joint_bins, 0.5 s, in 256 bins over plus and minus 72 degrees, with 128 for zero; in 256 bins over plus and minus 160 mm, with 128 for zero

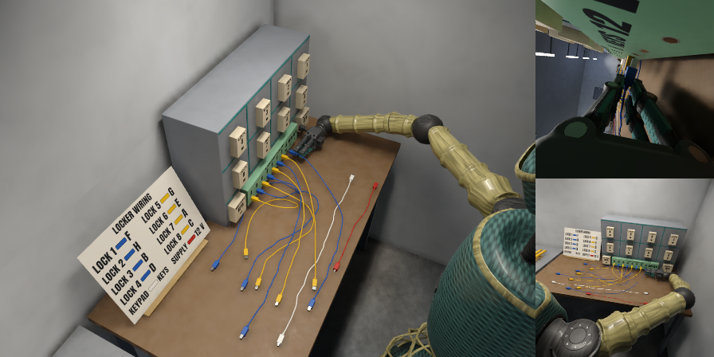R joints 84 52 66 51 16 -89 -24, 872 -438 52, 7 100 -1, 0 -1 -100, 14. Torso joints 545. Base. Camera 295 818 1265, 36 -61 -71, -86 -51 0

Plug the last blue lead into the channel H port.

127 126 128 124 129 126 129 0 128 128 128 128
